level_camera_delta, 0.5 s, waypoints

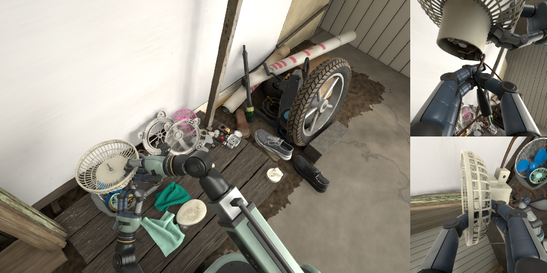R -184 726 361, -88 45 13, 45 89 -5, 0, tips 0 8 138, 12 21 150, -12 19 150. L -183 840 352, 5 -50 86, 91 -33 -24, 0, tips 0 -3 141, 12 -1 145, -12 4 142. Camera 1340, 7 82 56, 100 -8 0

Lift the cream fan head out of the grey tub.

R502499501500500500500t500518486i500461479m500464481 L530489495498522461500t500477481i500523484m500519488
